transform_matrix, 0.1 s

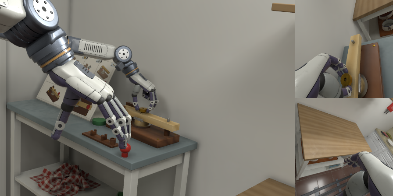R 488 -282 1161, 0 0 -100, 100 0 0, 96, tips 15 -12 123, 21 106 124, 4 106 125, -13 107 122, -28 104 102. L 599 575 983, 0 0 -100, -98 20 0, 30, tips 15 -25 124, 24 -70 125, 5 -70 125, -10 -43 56, -22 -42 51. Base. Camera 562 -963 1409, 3 97 -24, 100 -1 8
right matrix: 0.000 1.000 0.001 0.488 1.000 0.000 0.001 -0.282 0.001 0.001 -1.000 1.161; gripper: 0.096; thumb: 0.015 -0.012 0.123; index: 0.021 0.106 0.124; middle: 0.004 0.106 0.125; ring: -0.013 0.107 0.122; little: -0.028 0.104 0.102
left matrix: -0.199 -0.980 -0.005 0.599 -0.980 0.199 -0.002 0.575 0.002 0.004 -1.000 0.983; gripper: 0.030; thumb: 0.015 -0.025 0.124; index: 0.024 -0.070 0.125; middle: 0.005 -0.070 0.125; ring: -0.010 -0.043 0.056; little: -0.022 -0.042 0.051
base: 0.000 0.000 0.000

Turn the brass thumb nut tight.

right matrix: 0.001 1.000 0.000 0.488 1.000 -0.001 0.000 -0.282 0.000 0.000 -1.000 1.161
left matrix: 0.113 -0.994 -0.004 0.599 -0.994 -0.113 -0.003 0.574 0.002 0.004 -1.000 0.983; gripper: 0.033; thumb: 0.015 -0.023 0.124; index: 0.024 -0.072 0.125; middle: 0.005 -0.071 0.125; ring: -0.010 -0.042 0.058; little: -0.022 -0.041 0.052
base: 0.000 0.000 0.001
